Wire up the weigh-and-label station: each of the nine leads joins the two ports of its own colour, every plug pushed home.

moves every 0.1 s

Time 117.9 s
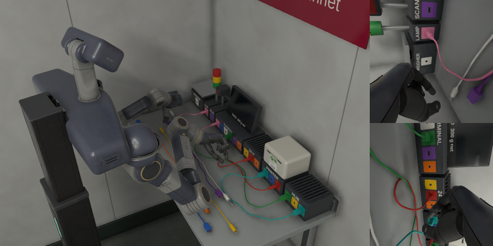C534 R530747553550571450573498569005t515532625i515561626m506544574r490541566l479539559e498737489 L473747658470568567407496462004t515467624i516439625m506456574r490460566l478461560e395740594

R508499472500512500500 L494499496498485492500
R505499481500508500500 L496499497499490495500
R503500490
hold
L499499499500500500500
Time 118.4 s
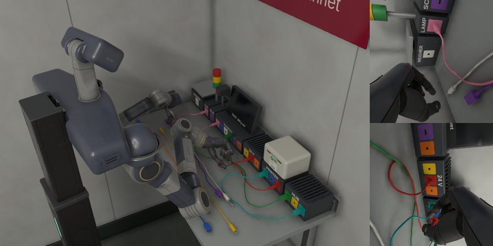C534 R532748546545571445579498561005t515532625i515561626m506544574r490541566l479539559e497739486 L472747657466571562413502451004t515467624i516439625m506456574r490460566l478461560e398741593

R499499500500501500500
hold
R500500499500500500500
B499500499
B490502492
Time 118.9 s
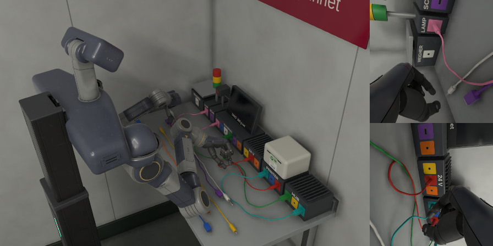C534 R532748546544571445579498561005t515532625i515561626m506544574r490541566l479539559e497739486 L472747657467571562413502451004t515467624i516439625m506456574r490460566l478461560e398741593

R499499499 B476506479
L497498497 B464509469
B461509467
B468507474
R502501500 B483504486
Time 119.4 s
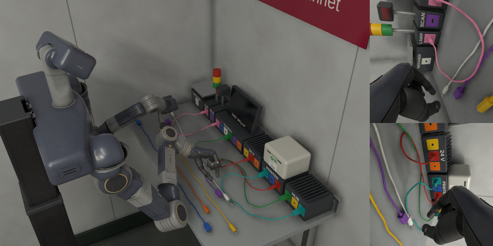C534 R516746527539571441585497552005t515532625i515561626m506544574r490541566l479539559e479739473 L468746643474571566408503460004t515467624i516439625m506456574r490460566l478461560e390741588

hold
hold
hold
hold
hold
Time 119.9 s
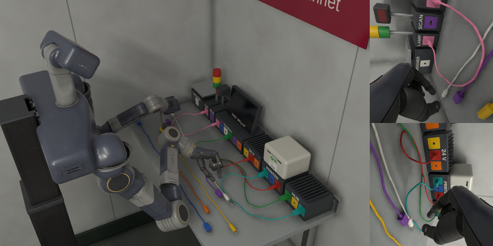C534 R519747528538571441585498552005t515532625i515561626m506544574r490541566l479539559e478739472 L471747645473571565408502460004t515467624i516439625m506456574r490460566l478461560e391741588

hold
hold
hold
hold
R499505500 L498507502t500503500i499497500
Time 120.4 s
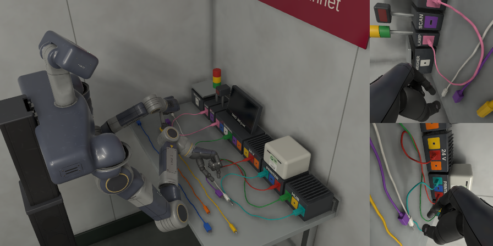C534 R519748528538571441585498552005t515532625i515561626m506544574r490541566l479539559e478739472 L471748645473571565408502461005t515467624i516439625m506456574r490460566l478461560e390741588

R497511500 L497516505t500505500i499494500
R497518501 L497526509500501500500t500505500
R497522503 L497532510
R497525503500501500500 L498529506i500499500
R498524502 L499522500
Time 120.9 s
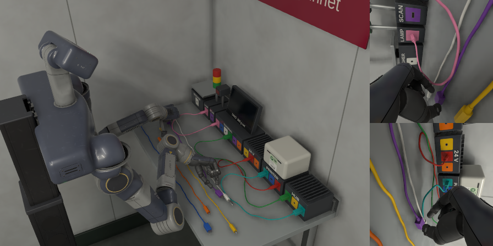C534 R517759530538571440586498552005t515532625i515561626m506544574r490541566l479539559e474741471 L469762649473571565408501461012t515472624i515434625m506456574r490460566l478461560e388744582

R500519500 L501511494
R501514498 L503502490
R503508496 L503500490
R504502496 L502500493
R503500496
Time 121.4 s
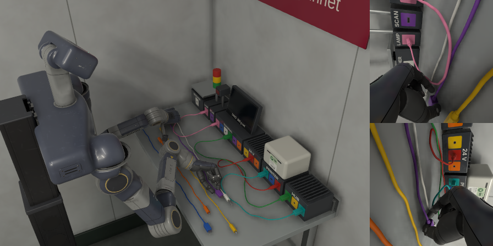C534 R519764529538571440586498551005t514532624i515561626m506544574r490541566l479539559e472742470 L471764645474571566408502461012t514473624i515434625m506456574r490460566l478461560e388745579

R501500498t501500500 Lt502500500
hold
hold
Rt501506500i501495500 Lt501495500i500504500
hold
Ri501494500 Li500505500
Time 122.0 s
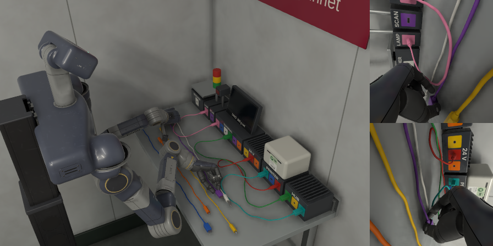C534 R519764529538571440586498552000t515536625i516559626m506544574r490541566l479539559e472742469 L471764645474571566408502461009t514470624i515436625m506456574r490460566l478461560e388745579

Rt500505500i501493500 Lt501495500i501505500
Rt500505500i501493499 Lt501496500i501505500
Rt500502499i500496498 Lt501496500i501506500
Rt501507498i502491497m500500498r500500498l500500499 Lt501496500i501506500
Rm500500497r500500497l500500497 Lt500496500i501507500
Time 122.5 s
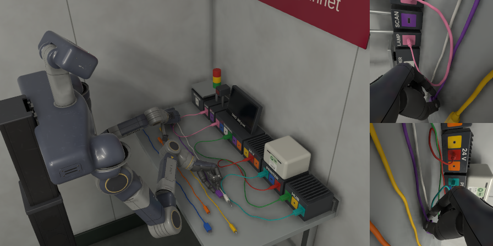C534 R519764529538571440586498552000t515538625i516556626m506544574r490541566l479539559e472742469 L471764645474571566408502461001t515464624i516441626m506456574r490460566l478461560e388745579

Rm500500497 Lt500496500i501508499
Ri501491498m500500497r500500497 L499501499500500500500t500496500i501509498
Lt500498499i501507498
Rm500500498r500501498l500501498 L499500499500500500500t501495498i502509497m500500498r500500498l501500498
Lt501494498m500500497r500500497
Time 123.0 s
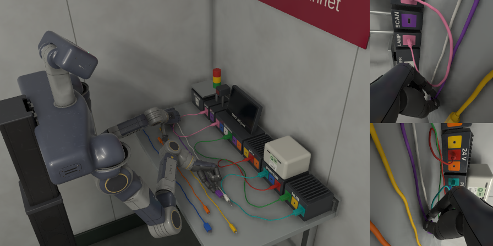C534 R519764529538571440586498552000t515538625i516555626m506544570r490541562l478540556e472742469 L471764645474571566408502462000t515463625i516445626m506456574r490460566l479461559e388745579

Lm500500497l501500497
Lm500500497r500500497
L499501499
Lm500500498r500499498l500499498
R499496500500499500500 L500496498500501500500
R497487502500498500500 L501487495500502500500e499497507
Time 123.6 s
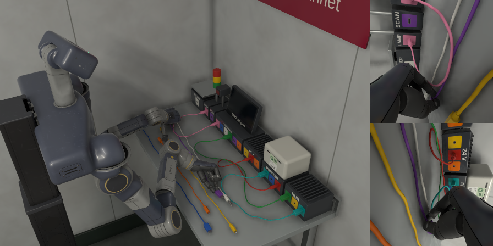C534 R519764529538571440585498552000t515538625i516554626m506544569r490541561l478540555e473742469 L471764645475571566407502462000t515463625i517446626m506456569r490459561l479460555e388745579

R495475507500493500500 L502474491500507500500e496496509
R493466511500487500500 L504465488500515500500e493495509
R494468517500481500500 L507468488500521500500e490494511
R498480526500477500500 L512479491500524500500
R502490532500476500500 L516491493500525500500
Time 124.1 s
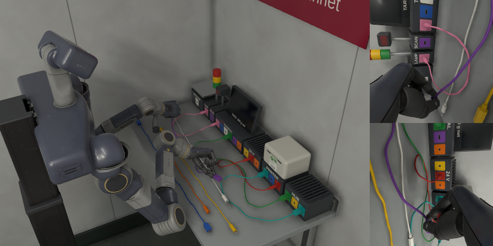C534 R517750538553571453568498573000t515538625i516554626m506544569r490541561l478540555e476740470 L475750640495571571400502491000t515463625i517446626m506456569r490459561l479460555e384742585

R503495535500476500500e512493500 L518496495500525500500
R504497536500476500500 L518497496500526500500
R504498536500475500500 L518497495500526500500
R504498535500475500500 L518497495500526500500
R504498535500476500500 L518497496500525500500
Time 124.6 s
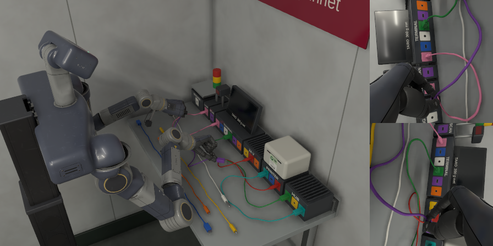C534 R520748559568570480528500596000t515538625i516554626m506544569r490541561l478540555e483736471 L487748638528570565408501539000t515463625i517446626m506456569r490459561l479460555e378733598

R505497535501475500500 L518498496500525500500
R506498536501475501500 L519498496500526500500
R506499535500475501500 L519497496500526500500
R506499535500475500500 L520497497499526500500
R510504530501477500500e520478506 L521502499499524500500
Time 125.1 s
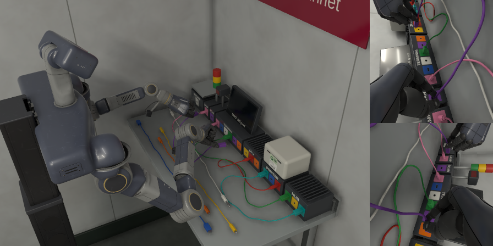C534 R523748581570570513482501598000t515538625i516554626m506544569r490541561l478540555e492727474 L498748636554571545436500577000t515463625i517446626m506456569r490459561l479460555e384721611

R515514523501481501500 L523512502500521499500
R518519514501486501500 L521518504500516499500
R516518507501491500500 L516517505500511500500
R511512502500495500500 L509511503501506500500
L503504500
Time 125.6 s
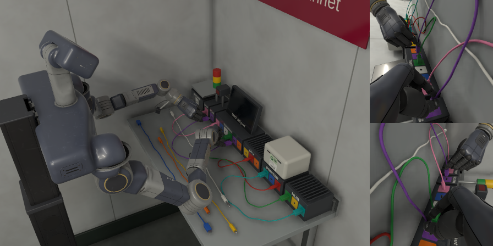C534 R531756590565571529459500591000t515538625i516554626m506544569r490541561l478540555e498720475 L509755638564571529458501591000t515463625i517446626m506456569r490459561l479460555e399718614

hold
L498499499
hold
hold
R500500499502500497500 L501500500498498497500
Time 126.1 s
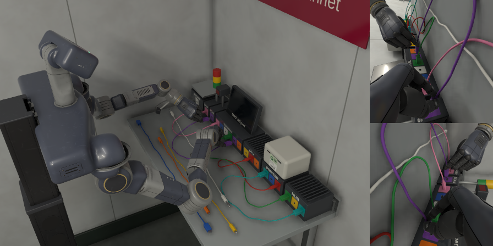C534 R531756590564571529459500591000t515538625i516554626m506544569r490541561l478540555e498720475 L509756638564571529458500591000t515463625i517446626m506456569r490459561l479460555e399718613

R499500499504500494500 L502500500496495494500
L501500500497496495500
R500498499501500498500 L501499499
R505498502 L506499501500499499500
R511499504 L511499504
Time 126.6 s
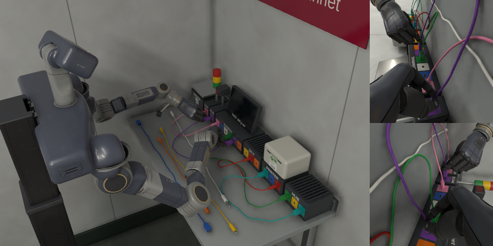C534 R532756590569566531459500591000t515538625i516554626m506544569r490541561l478540555e496722475 L511756639567568530454507589000t515463625i517446626m506456569r490459561l479460555e400720612

R513500504 L512499505
R513500502 L513499506
R515500501 L516499508e519489504
R519501502 L519499510
R521502503 L516501509
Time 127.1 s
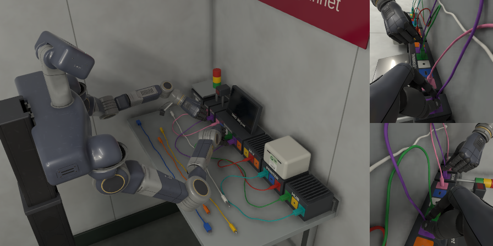C534 R536755592568566532458499591000t518538625i517553626m506544569r490541561l478540555e498718478 L514756640567569528455507589000t517464625i518447626m506456569r490459561l479460555e406717613

R521503503 L513501509
R522504502 L505501505
R520504501 L498501501
R509504498 L498501500
R498504496 L500501500
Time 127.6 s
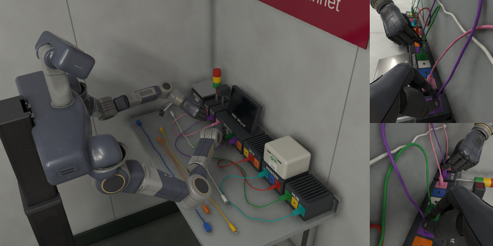C534 R536755592568566532458499591000t519538625i517553626m506544569r490541561l478540555e498718478 L513756640568568530454507589000t516463625i517446626m506456569r490459561l479460555e404718612

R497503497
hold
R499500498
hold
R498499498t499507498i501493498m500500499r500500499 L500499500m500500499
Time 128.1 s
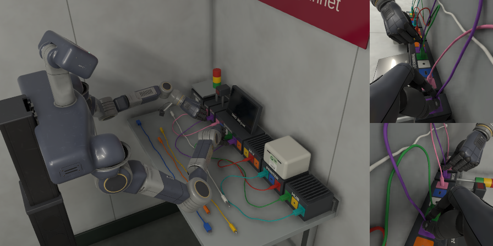C534 R535755592569566531459500591000t516538625i516554626m506544569r490541561l478540555e498720477 L513756640567568529454507589000t516463625i517446626m506456569r490459561l479460555e403719612

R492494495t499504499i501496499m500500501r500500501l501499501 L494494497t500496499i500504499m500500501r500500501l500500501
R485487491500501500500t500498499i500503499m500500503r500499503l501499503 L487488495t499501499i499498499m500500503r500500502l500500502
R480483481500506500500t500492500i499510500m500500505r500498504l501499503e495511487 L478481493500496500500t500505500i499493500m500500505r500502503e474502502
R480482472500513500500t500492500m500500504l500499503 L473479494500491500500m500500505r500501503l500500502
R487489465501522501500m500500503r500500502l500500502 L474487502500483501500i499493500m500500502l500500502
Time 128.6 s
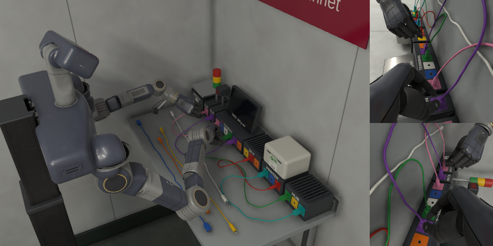C534 R527749584571566525468500595001t515535624i516559625m507544573r490539565l479539558e494725471 L505749639565568534448507585002t515466624i516441626m506456573r491461564l479460557e391720612

R496497461501528501500l500500502 L478497510500476502500t500502500m500500501r500500502
R501501458501531501500r500501501 L480501514499472502500r500499502
R502501457501532501500 L481501515499471501500l500501501
R500500457500533501500 L481500514499472501500
R500500458500532501500 L480500515500472501500
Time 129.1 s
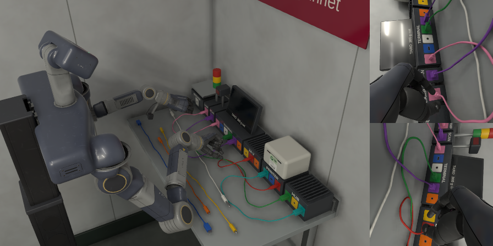C534 R527749561572568485523497597005t515533624i516561626m507544575r490540566l479539560e481737469 L493749647539570560413506550005t515468624i516439625m506456574r491460566l478461559e379724607

R501501458500532501500 L480500516500471501500
R501502457500532501500e495502506 L481500517500471501500
R501501457500532501500e498500506 L481501517500471502500
R502501457500531501500e499500506 L480501517500471502500
R501502460500529501500 L482501516500473502500
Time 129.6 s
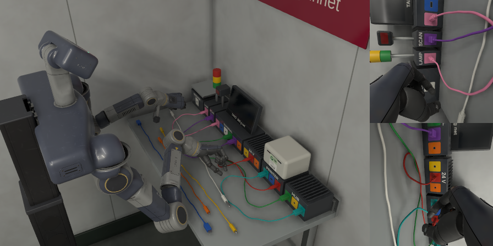C534 R527749536550570449574497568005t515532624i516561626m507544575r490540566l479539560e478739471 L481750657502571571400504498005t515468624i516439625m506456574r491460566l478461559e384734598

R501501464500526501500 L484500513500477502500
R501501473500520501500 L488500510500483501500
R501500482500513501500 L492500506500489501500
R500500490499507501500 L496500502500494501500
L498499500
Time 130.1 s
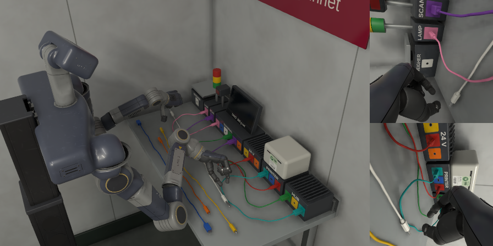C534 R526750523530571436591498541005t515532624i516561626m507544575r490540566l479539560e477739472 L475750663481571568404502470005t515468624i516439625m506456574r491460566l478461559e390735597

R500500499500500500500
hold
R499500500
R495502506500502500500 L500501499
R491505513500503500500 L500503499
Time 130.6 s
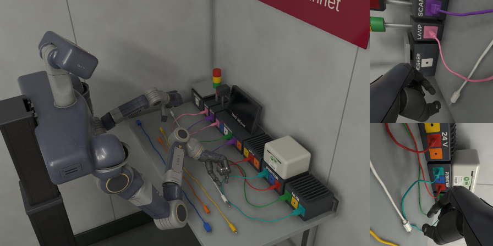C534 R525751525529571435592498539005t515532624i516561626m507544575r490540566l479539560e477739474 L475750663480571568405502470005t515468624i516439625m506456574r491460566l478461559e390735597

R487511519500504500500 L500506499
R486516520500505500500 L500507499
R491519513 L499508498
R497520504 L499509498
R499520498 L500511498
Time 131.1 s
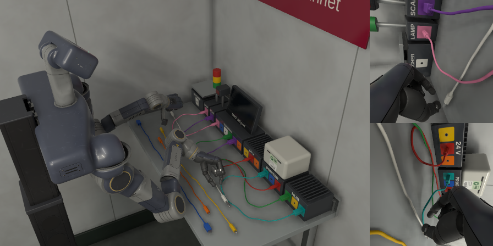C534 R521761532525570434594498534005t515532624i516561626m507544575r490540566l479539560e476737481 L475755663480571568405502470005t515468624i516439625m506456574r491460566l478461559e389737595

R500517496 L500512499e499501498
R502510493 L500512499e498501498
R504503490 L499511499e499501497
R504501487 L500509499
R504501485 L500507499
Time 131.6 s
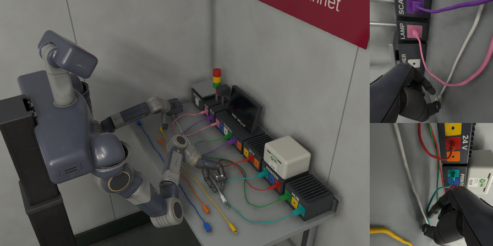C534 R522764528526571434594498534005t515532624i516560625m507544575r490540566l479539560e474739477 L475762663480571568405502470005t515468624i516439625m506456574r491460566l478461559e389738593

R504501486i500501500 L500506498
R505501486 L499506499
R505502486i500502500 L499504500
R504501487 L499502500
R502501491i499503501
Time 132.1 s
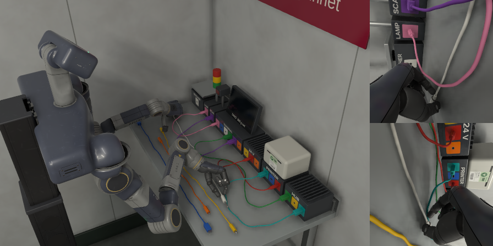C534 R524764523526571434594498534005t515532624i516561625m507544575r490540566l479539560e472742472 L475764663480571568405502470005t514467624i516439625m506456574r491460566l478461559e389738592

hold
L500500500
hold
Rt500504500i500498501 Lt501496500i500503500
R501501497t500505500i501496500 Li500504500
Rt500505500i501495500 Lt501495500
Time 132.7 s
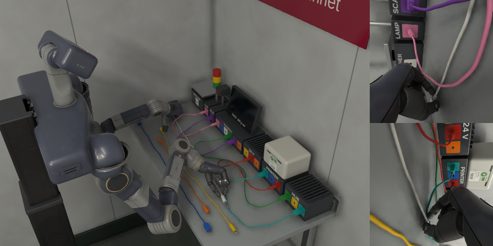C534 R525764522526571434594498535000t515536624i516559626m507544575r490540566l479539560e472742472 L475764663480571568405502470002t514465624i516440626m506456574r491460566l478461559e389738593

R500501496t500505500i501493500 Lt501495500i501505500
Rt500504500 Lt501498499i501503499
Rt499505500i501492499 Lt501496498i501504498m500500498r499500497l501500498
Rt500504499i501492498m500500499 Lt501495498i501506498m500500497
Rt500506498i502489497m500500497r500500498l500500498 Ll501500497
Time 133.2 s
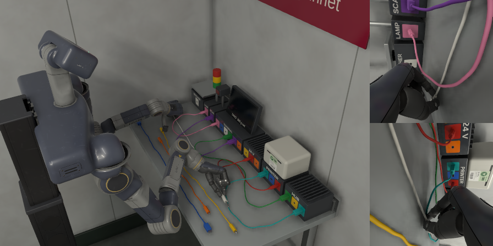C534 R525764522526571434594498534000t515539625i516556627m507544574r490540566l479539560e472742471 L475764663480571568404502470000t515462624i516442625m506456572r490460564l479461557e389738593

Rt501507498r500500497 Lm500500497r500500497
Rm500500497l501500497 Lt500497500m500500497l500499498
Rm500500497r500500497 Lr500499498
Rm500500497l500501498
hold
Rr500501498l500501499
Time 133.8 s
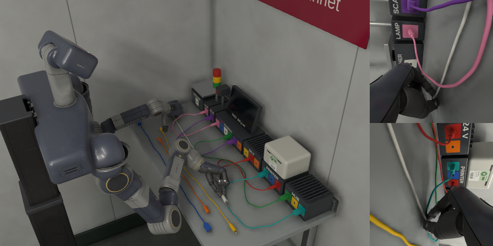C534 R525764522526571434594498534000t515539625i516555627m507544569r490541561l479540556e472742471 L475764663480571568404502470000t515462624i516443625m506456569r490459561l479460555e389738592

hold
hold
R498492500500499500500 L500492496500501501500
R497483504500496500500 L501482493501503502500
R495472509500490500500e509496501 L502471490503509504500
R493467513500483500500e509496499 L502467489504514508500
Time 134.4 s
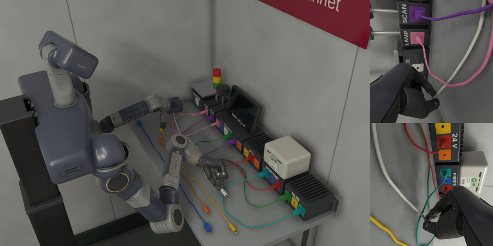C534 R523755525533571437590498544000t515538625i517554626m507544569r490541560l479540555e474741472 L476756660483568572402498480000t515462624i516444625m506456569r490459561l479460555e388737594

R491474523500479500500e507496501 L502473493504517510500
R489484533500477500500 L502484498505519511500
R488492540499476501500 L502492503505520512500
R488496543499475501500 L501496506505520512500
R489497544500475500500 L501498507505520512500e489478520
